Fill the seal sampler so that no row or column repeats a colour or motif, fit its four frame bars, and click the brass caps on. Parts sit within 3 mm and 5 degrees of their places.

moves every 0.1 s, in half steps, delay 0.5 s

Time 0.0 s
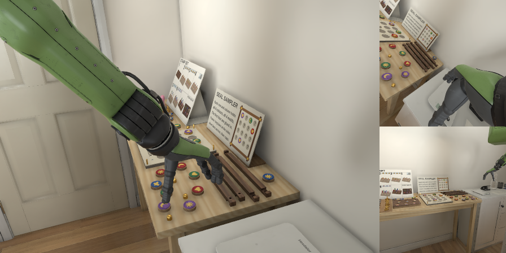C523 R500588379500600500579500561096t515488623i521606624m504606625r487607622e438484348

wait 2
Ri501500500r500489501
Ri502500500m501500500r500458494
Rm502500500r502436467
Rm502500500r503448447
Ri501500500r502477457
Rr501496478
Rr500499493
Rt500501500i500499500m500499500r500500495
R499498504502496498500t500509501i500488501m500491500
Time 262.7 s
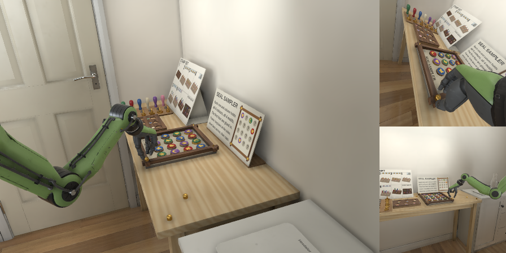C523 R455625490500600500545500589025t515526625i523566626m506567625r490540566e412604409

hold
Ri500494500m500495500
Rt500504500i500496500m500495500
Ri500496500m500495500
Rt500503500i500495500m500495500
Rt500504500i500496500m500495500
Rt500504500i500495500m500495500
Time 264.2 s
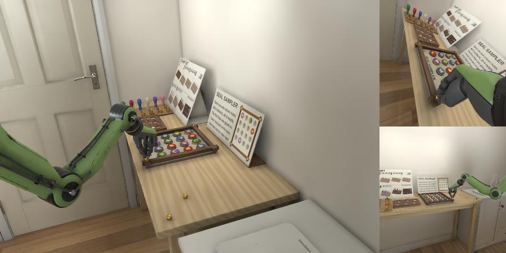C523 R455626490500600500545500589000t515540624i524551626m506551626r490540566e412604409

R498516498t501513495i498494497m500495497r500500497
R500518500
Rt502515494i498493497m500493497r500500497
R498516498t501509497i498496499m499496499
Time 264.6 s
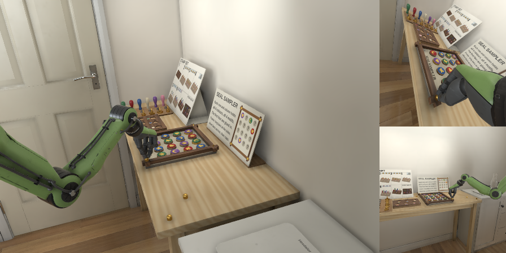C523 R455627490500600500545500589000t515542624i524549625m506549624r490540564e412604409

Rt501506498i499498499m499497500r500501499
hold
Rt501507498r500501501
R498510498t501505498i499500500m501500500
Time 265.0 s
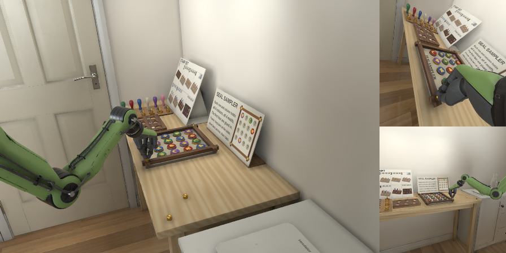C523 R455627490501600500545499589000t515542624i524548625m506548624r490540561e412604408

R498500498t500498500i501507501m501508501r500500503
R498494498t500489500i500515501m501517501r500499505
R498492500t500487500i501517500m501517501r500499505
Ri501514500m500513501r500499504
Ri500508499m499505500
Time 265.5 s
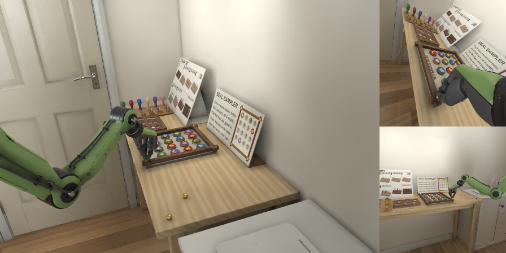C523 R455627490501600500545500589000t515541624i524548625m506548624r490541560e412604409

R498502502r500500501
R498504502
R500508500
R500514500
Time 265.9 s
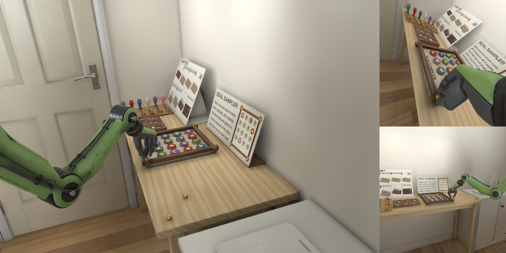C523 R455626490500600500545500589020t515529624i524564626m507565625r490540565e412604409

R500514500
R500510500
R500508500
hold
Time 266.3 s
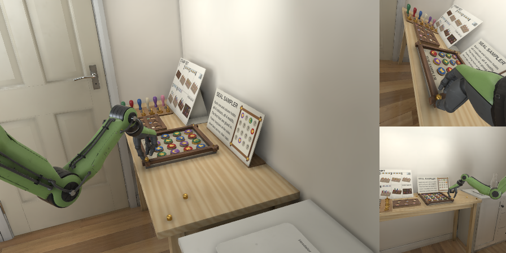C523 R455627490500600500545500589024t515527624i524566625m506567625r490540566e412604409

hold
hold
Rt500504500i500496500m500495500
hold
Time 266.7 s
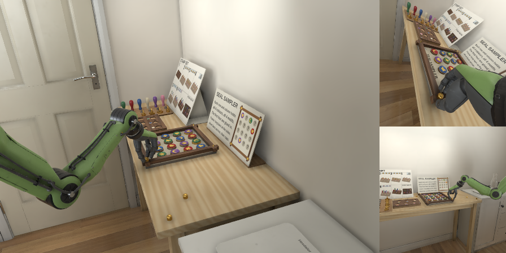C523 R455630490500600500545500589024t515527624i524566625m506567625r490540566e412605408

Rt500504500m500495500
Rt500503500i500496500m500495500
Rt500503500i500496500m500495500
Rt500503500i500496500m500495500
Rt500499500i500496500m500495500
Ri500496500m500500499
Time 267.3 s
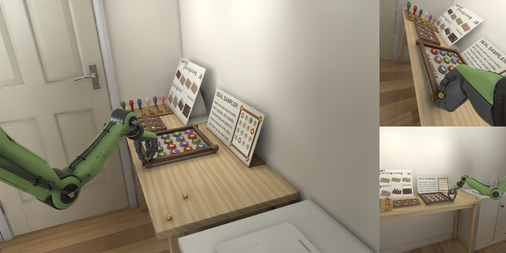C523 R455630490500600500545500589017t515531624i524563625m506562625r490540566e412605408

Rt500501500i500499500m500499499
Rt500507499i499498499m500496498r500500499
Rt501512497i499496498m500494498r500500497
Rt501510497
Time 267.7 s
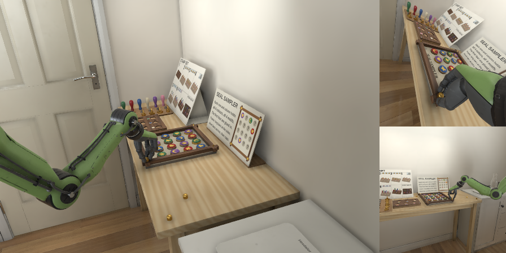C523 R455630490500600500545500589011t515531624i524558626m506557626r490540566e412605408

R500498500t501510497i499495498m500494497r500500497
R500496500r500500497
R498494500
R498492500m500493497r500500497
R500492500t501511496i499494498r500501497
Rt501513496m499492497
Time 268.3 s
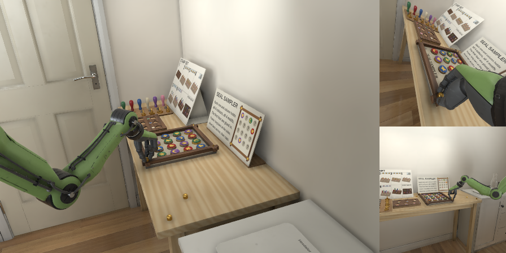C523 R455630490500600499545500589008t515534624i524558625m506557625r490540563e412605408

R498492500r500501497
Rm499491496
Rr500501498
Rt501507498i499497499m500496498r500501500
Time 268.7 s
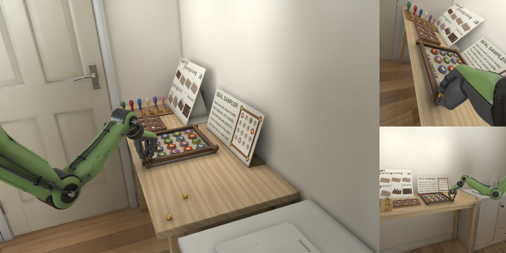C523 R455630490500600499545501589008t515534624i524558625m507557625r490540559e412605408

Rt501500500i500501500m500501500r500500501
Rt500499500i500502500m500502500
Rt500497500i500503500m500503500r500499501
Rt500496500i500505500m500504500
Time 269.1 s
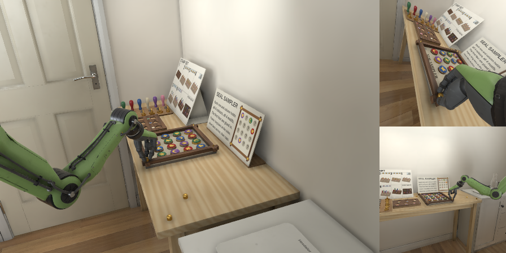C523 R455629490500600499545501589008t515534624i524557625m506556626r490542556e412605408

Rt500492500i500508500m500510500r500499502
Rt500495500r500499505
Rr500499506
Rt500499500i500502500r500500505
Rr500500504
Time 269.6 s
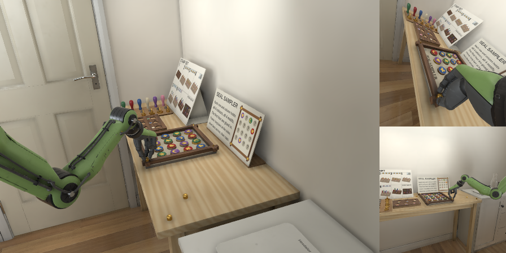C523 R455628490500600500545500589012t515532624i524560625m506559626r490541558e412605408

R509500492500504500500
R524496477500512500500
R539494459500520500500
R554492446500526500500
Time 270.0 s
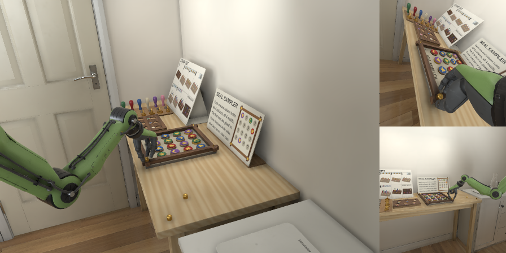C523 R455629490500600500545500589026t515526624i524567625m506568626r490540563e412605408

R563492438500530500500
R566490435500534500500
R568490433500536500500
R566490431500534500500
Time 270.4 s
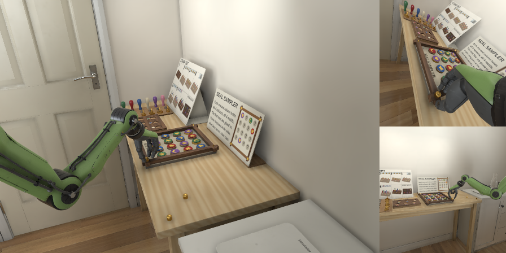C523 R458628487500600500550500587027t515526624i524567625m506568626r490540566e414606405

R559492429500534500500
R550492424500534500500
R534494416498534500500
R518496407498534500500
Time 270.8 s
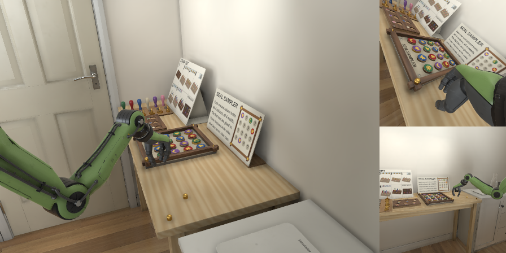C523 R472626474500600500569500572027t515526624i524567625m506568626r490540566e424607396

R502498402500534500500
R492498402500534500500
R489500404498534500500
R490500410498534500500
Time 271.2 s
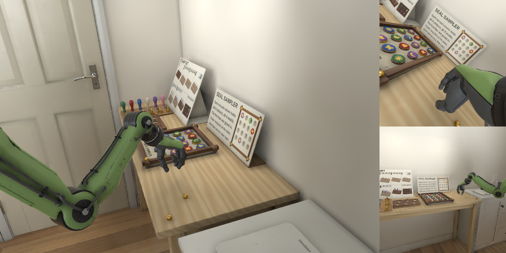C523 R484624458500600501586500552027t515526624i524567625m506568626r490540566e431606384

R489500418498534500500
R489500429498534500500
R492500442498530500500
R495500456498524500500
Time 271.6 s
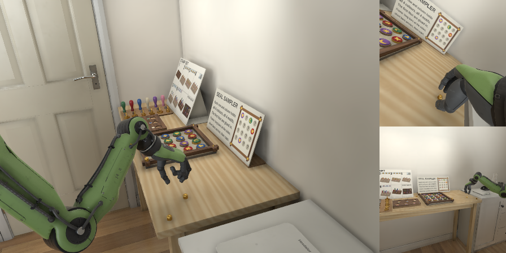C523 R484624437500600501596500527027t515526624i524567625m506568626r490540566e434607366

R496504472498514500500
R498510488
R500514498500498500500
R500512500500496500500
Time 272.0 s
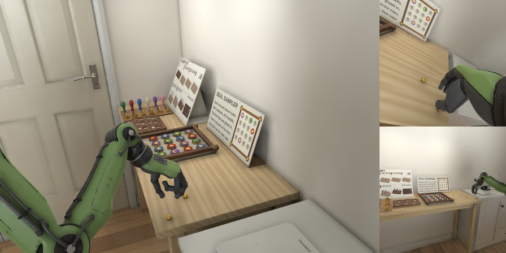C523 R482624420500600500600500502027t515526624i524567625m506568626r490540566e436605353

R500508500
hold
R500502502
hold
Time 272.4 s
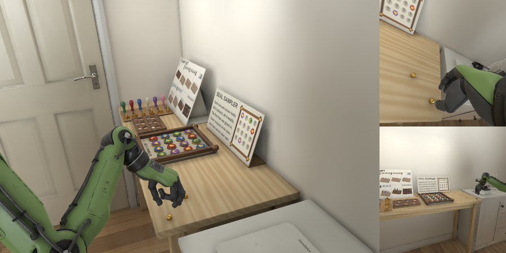C523 R481626415500600500600500494027t515526624i524567625m506568626r490540566e436604350

hold
hold
R498520502500492500500
R499542504500484500500
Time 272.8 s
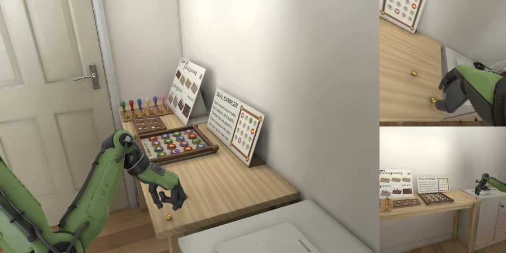C523 R481627415500600500600500495027t515526624i524567625m506568626r490540566e435604349

R498550502500482500500
R498542500500486500500
R500526500500492500500
hold
hold
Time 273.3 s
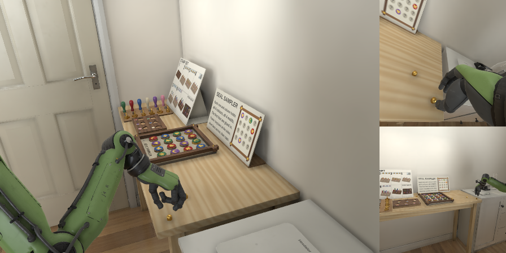C523 R481630415500600500600500499027t515526624i524567625m506568626r490540566e433605348

Rt500504501i500498501m501495500
Ri500497501
Rt500505500i500496500m500494500
Rt500508500i500494500m500494500
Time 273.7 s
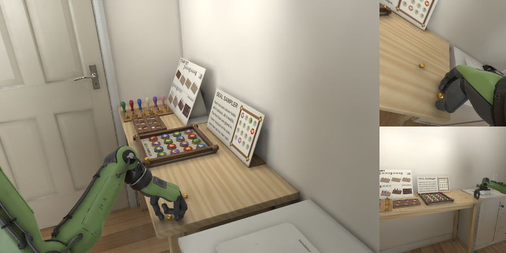C523 R481637416500600500600500508026t515526624i524567625m506568625r490540566e431606345

Rt501508499i500494500m500494500
Rt501508499i500495500m500494500
Rt501508499i500494500m500494500
Rt500503499i500494499m500499499
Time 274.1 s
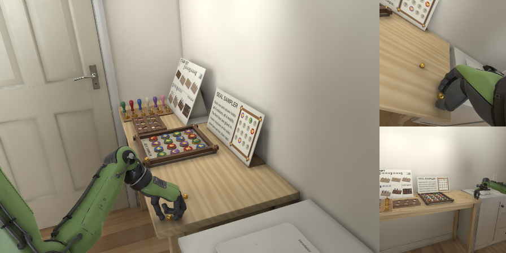C523 R481637416500600500600500508021t514528625i524565626m507563626r490540566e431606345

Rt500502499i500494500
Rt500508498i499498499m499496498
Rt501513496i498497498m499492497r500500498
Rt502519494i498495497m499491496r500500497
